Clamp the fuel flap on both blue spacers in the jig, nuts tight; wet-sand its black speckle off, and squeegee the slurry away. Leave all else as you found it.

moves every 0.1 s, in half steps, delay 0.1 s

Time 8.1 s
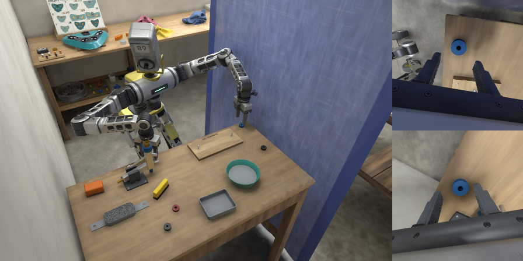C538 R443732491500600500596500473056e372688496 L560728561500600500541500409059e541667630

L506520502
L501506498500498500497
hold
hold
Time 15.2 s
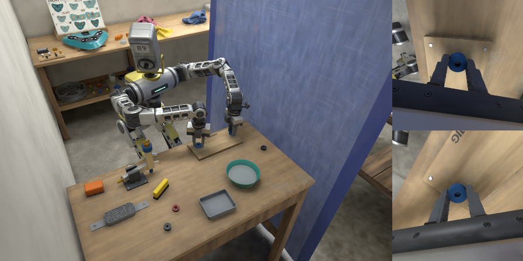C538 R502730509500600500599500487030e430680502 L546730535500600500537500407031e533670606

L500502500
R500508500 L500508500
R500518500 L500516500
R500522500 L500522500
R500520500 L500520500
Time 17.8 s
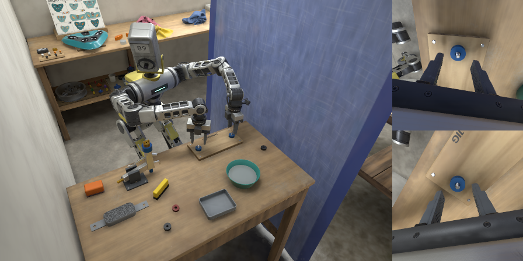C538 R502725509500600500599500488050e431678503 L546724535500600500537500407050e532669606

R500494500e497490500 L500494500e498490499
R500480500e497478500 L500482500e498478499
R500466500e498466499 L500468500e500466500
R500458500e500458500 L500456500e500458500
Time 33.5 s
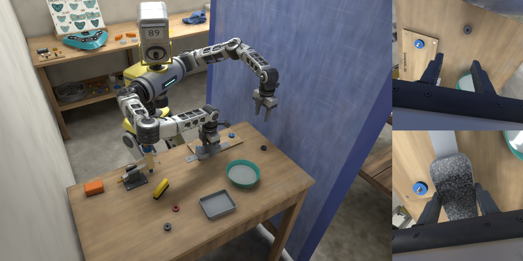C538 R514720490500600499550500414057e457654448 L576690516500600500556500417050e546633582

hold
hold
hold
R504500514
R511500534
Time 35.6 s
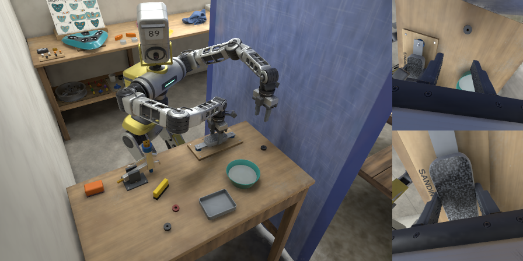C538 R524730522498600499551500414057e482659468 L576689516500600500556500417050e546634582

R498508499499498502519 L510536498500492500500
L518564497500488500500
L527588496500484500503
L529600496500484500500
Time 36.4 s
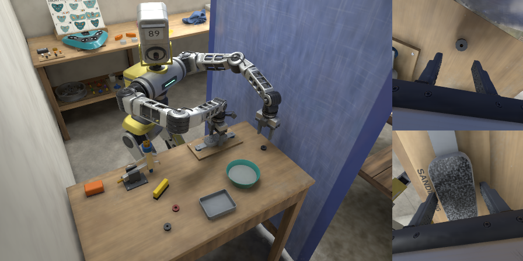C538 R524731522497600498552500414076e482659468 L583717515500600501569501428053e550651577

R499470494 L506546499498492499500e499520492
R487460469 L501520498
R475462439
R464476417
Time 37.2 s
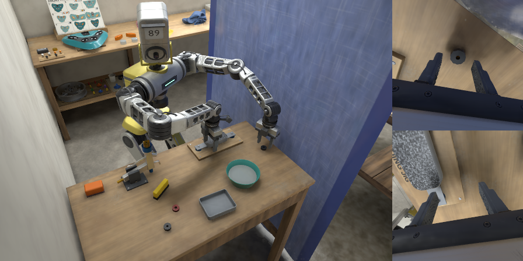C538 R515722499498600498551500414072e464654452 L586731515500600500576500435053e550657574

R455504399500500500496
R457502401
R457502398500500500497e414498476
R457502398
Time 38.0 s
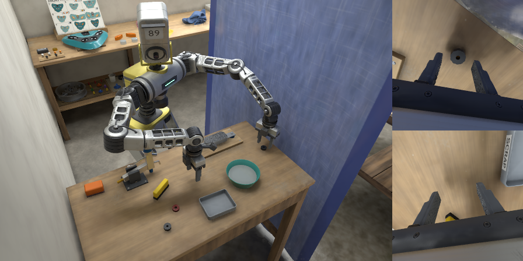C538 R495723454499600499552500414065e426657439 L586731515500600500576500435053e550657574

R458502399498500499500
R457502401
R455502399500500500496
R457502398e476500504
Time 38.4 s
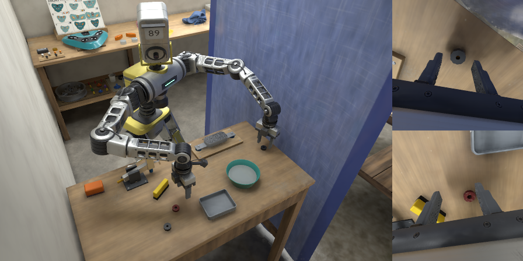C538 R486724431499600499551500414060e415660439 L585731515500600500576500435053e550657574

R458504399e487498503
R459514405498500499500e498506499
R463526416e503506500
R476532444e510506498
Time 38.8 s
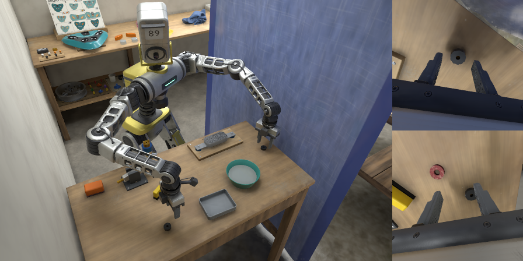C538 R476725409500600500551500414056e412660440 L585731515500600500576500435053e550657574

R490530474e510508498
R498520493e504510498
Re500504500
R500500500
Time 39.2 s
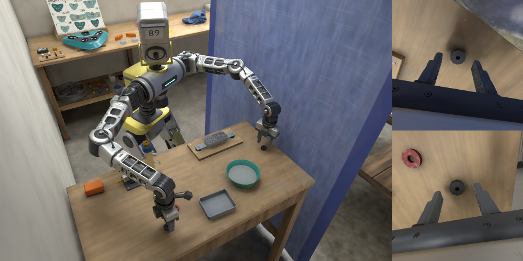C538 R473732401500600500552500414056e414662440 L586731515500600500576500435053e550657574

hold
L500502500
R500512500 L501512498
R497524500 L501524498
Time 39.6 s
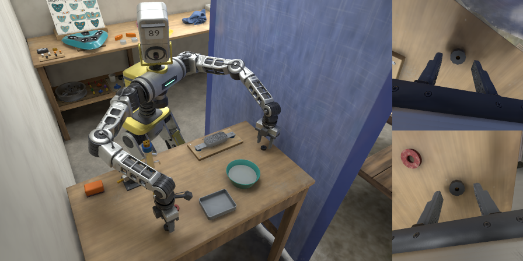C538 R473732401500600499551500414056e414662440 L586732515500600500576500435053e550657574

R497530500 L500530500
R497528500 L500530500
R500518500 L500518500
R500506500
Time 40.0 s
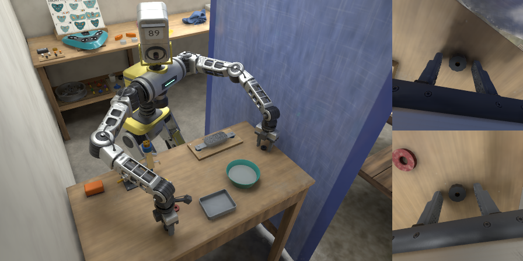C538 R472737401500600500551500414056e414664439 L586737515500600500576500435053e549661573

hold
R500498500501500498460 L502500501500498500460
R500500500501500498460 L500500500500498500460
R500500500500500500460 L500500500500500500467
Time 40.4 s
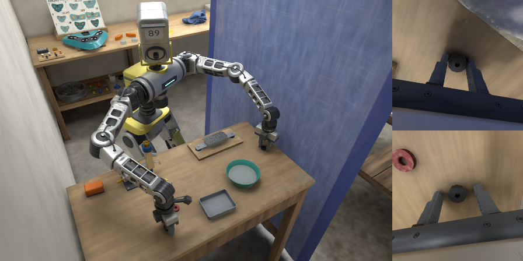C538 R472738401500600500551500414056e414664439 L586738515500600500576500435029e549661573

R500500500
hold
R500500500500500500464
hold
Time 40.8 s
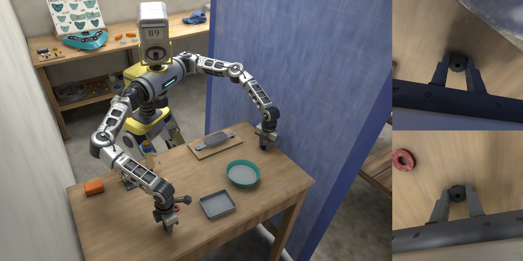C538 R472738401500600500551500414028e414664439 L586738515500600500576500435029e549661573

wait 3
R500486500 L500498500
R501468506 L500494500
R509450528500496500500 L500486500
R516442554500490500500 L497478500
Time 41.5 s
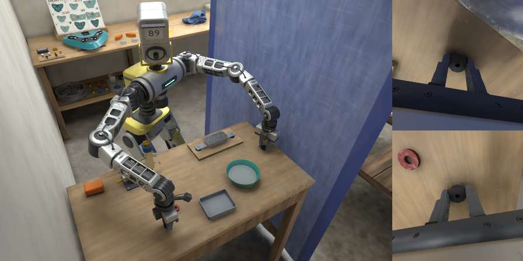C538 R472735402500600500551500414028e413663440 L586737515500600500576500435029e550661573

R521452576500478500500 L495470503500498500500
R525466593502464501500 L491466505500496500500
R527478600502450501500 L482464509500484500500
R529482601502438501500 L473464514500468500500
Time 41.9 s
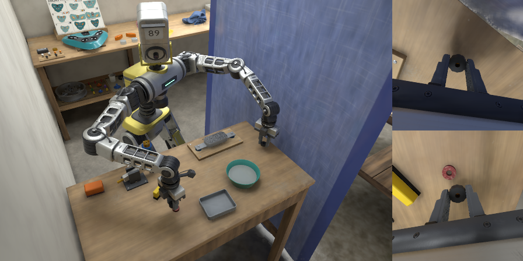C538 R478724420500600500569500427028e409661440 L584730515500600500578500437029e550657576

R529484601500430500500e514488499 L468468518500448500500
R529484601500428500500e523484498 L465472518502432501500
R529484601502428501500 L464474519502418501500e503468531
R529484601502428501500 L461476520500410500500e502466533
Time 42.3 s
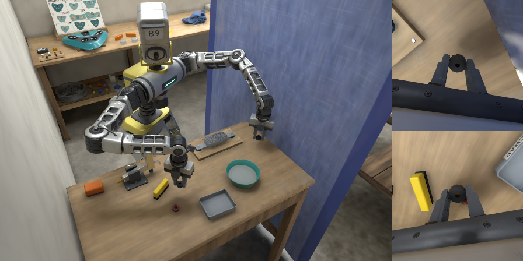C538 R484720442500600499596500472028e411658440 L577724519500600500597500476029e551647582

R529484604503428500500 L461480520500406500500e502472533
R528486602503428500500 L460482521500404500500e500474528
R529484601500428500500 L460482521500402500500e497472526
R529484601500428500500 L460482521500402500500e499478527
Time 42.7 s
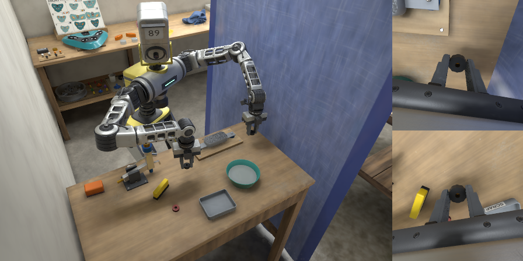C538 R490717465500600500596500527028e421655439 L568719524500600500589500545029e552641589

R529484601500430500500 L461482522500404500500
R529484601503430500500 L460482521500404500500
R529484601503430500500 L460482521500404500500e495480522
R529486601500432500500 L460482521502404501500
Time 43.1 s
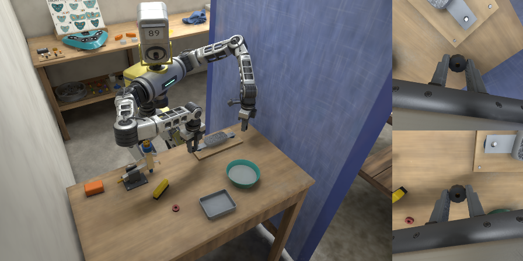C538 R495713485500600500572500569028e438652442 L560716528501600500544500590029e550634594

R527496597500440500500 L460486521500404503500e495482519
R523506586502452501500 L461490520500404500500e496484520
R517518555501468498500 L466496516500406500500e494484513
R509524528501482498500 L471504513500410500500e498494512
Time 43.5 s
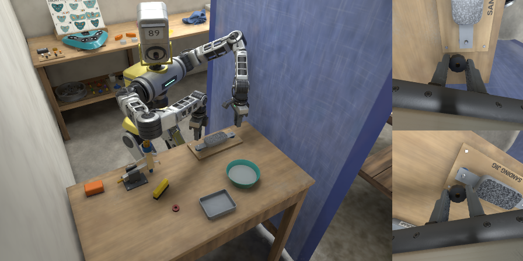C538 R502713507499600500531500595028e458650449 L550712533500600500465500594029e549630599

R501518508501492498500 L480510509500422500500e502502507
R502506501500498500500 L487516507500438500500
L493514505500458500500
L499508502500476500500
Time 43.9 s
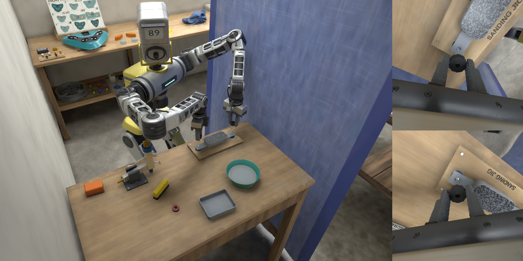C538 R502716509500600500526500597028e461651451 L546715535500600500422500563029e549629600

L500504500500488500500
hold
hold
R498510499 L500512500
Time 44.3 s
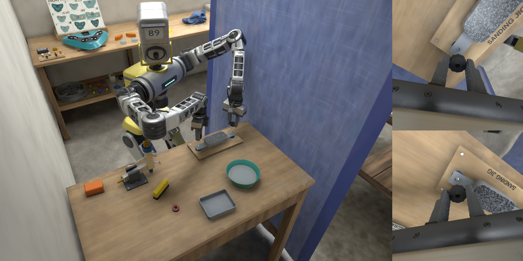C538 R502716509500600500526500597028e461651451 L546716535500600500417500556029e549629600

R498524499 L500526500
R498542499 L502542501
R500550500 L500548503
R500540500 L500540503
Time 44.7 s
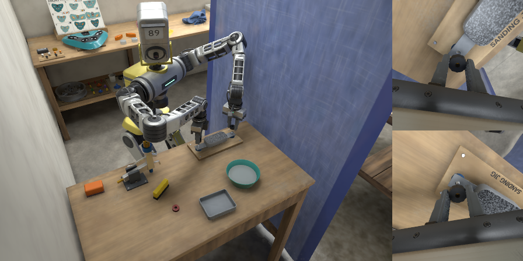C538 R502721509500600500526500597028e462654451 L546721535500600500417500556029e550631598

R500526500 L500526500
R500518500 L500520500
R500516500500508500500 L500516500500506500500
R500510500500546500500 L500510500500546500500
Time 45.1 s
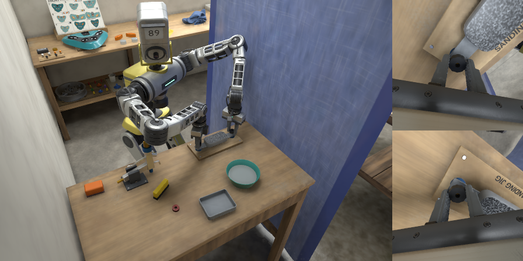C538 R502728509500600500527500596028e463658451 L546728535500600500418500557029e551635596

R501504498500586500500 L500504500500586500500e516536515
R501504498500604500500 L500504500500604500500
R501504498500608500500e498500499 L500504500500608500500
R501504498501610498500 L500504500502610501500
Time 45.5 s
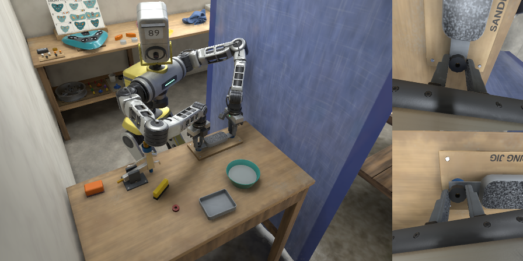C538 R502729509500600500578500562028e463659451 L546729535500600500467500594029e553640598

R501504498500610500500 L502504501502610501500
R501504498500610500500 L502504501500610500500
R501504498500610500500e498502499 L502504501500610500500e503510503
R501504498500610500500 L501504498502610501500
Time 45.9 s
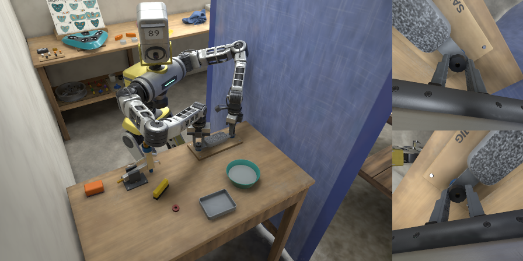C538 R502729509500600500599500485028e463660450 L546729535500600500547500588029e554644600

R501504498500610500500 L501504498500610500500
R501504498500608500500 L501504498500610500500
R500504497500608500500e498500499 L501504498500610500500
R500504497500610500500 L501504498500608500500
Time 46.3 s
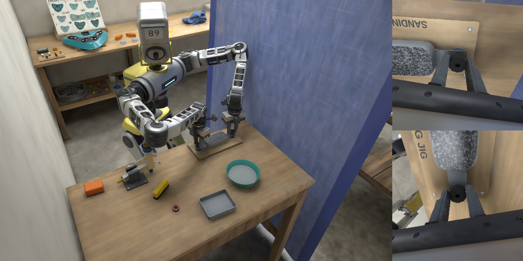C538 R502729509500600500557500418028e463660450 L546729535500600500597500526029e555646601

R500504497500610500500 L501504498500608500500e502506501
R500504497500610500500 L501504498500610500500
R500504497500610500500 L501504498500610500500
R500504497500610500500e498506499 L501504498500610500500
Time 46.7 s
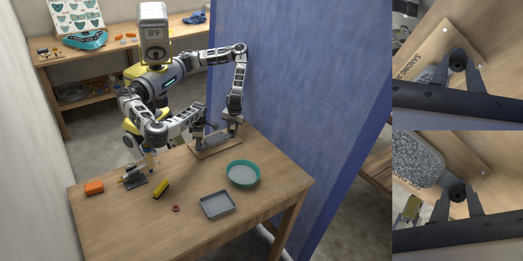C538 R502729509500600500478500402028e463661450 L546729535500600500585500447029e556648602

R500504497500610500500 L501504498500610500500
R500504497500610500500 L501504498500610500500e501506498
R500504497500610500500 L501504498502610501500
R500504497500610500500e497504497 L501504498502610501500
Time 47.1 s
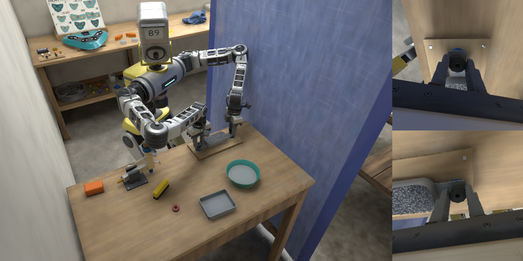C538 R502729509500600499414500450028e462662450 L546729535500600500519500402029e556650602

R500504497500602500500 L501504498500602500500
R500504497500564500500 L500504500500564500500
hold
hold
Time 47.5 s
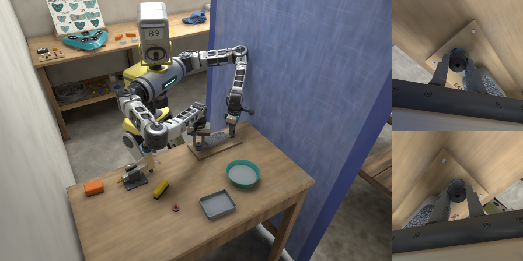C538 R502729509500600499400500506028e462663450 L546729535500600500461500408029e556652603

hold
R500504497500502500512 L500504500500502500512
hold
hold
hold
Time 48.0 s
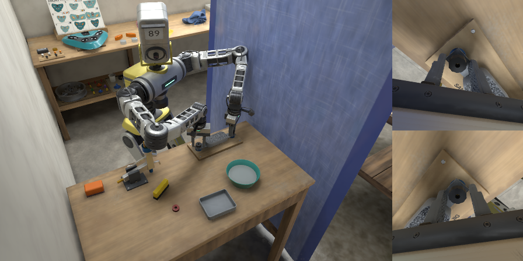C538 R502730509499600499400500507040e462663450 L546729535500600500461500408041e556652603

R499498502500474500500 L500498500500474500500e498490496
R502498501501432498500 L500498500500432500500
R502498501501402498500e498490499 L500498500500402500500
R500500500500394500500 L500500500500394500500
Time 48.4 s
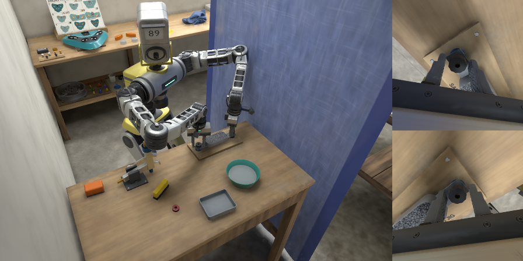C538 R502729509500600500401500483040e462663450 L546729535500600500484500401041e556651603

R500500500500392500500 L500500500500392500500
R500500500500392500500 L500500500500392500500e498492496
R500500500498392499500 L500500500500392500500
R500500500498392499500 L500500500500392500500
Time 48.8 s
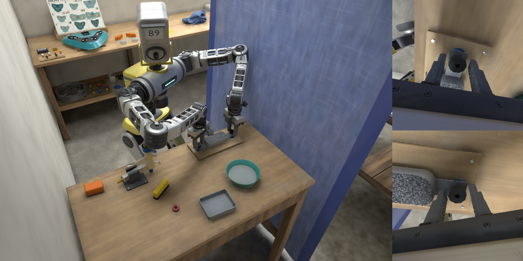C538 R502729509500600500445500417040e462662450 L546729535500600500561500420041e556649602

R500500500500392500500 L500500500500392500500e497488495
R500500500500392500500 L501500498500392500500
R500500500500392500500e500492500 L500500500501392498500
R500500500500392500500 L500500500501392498500
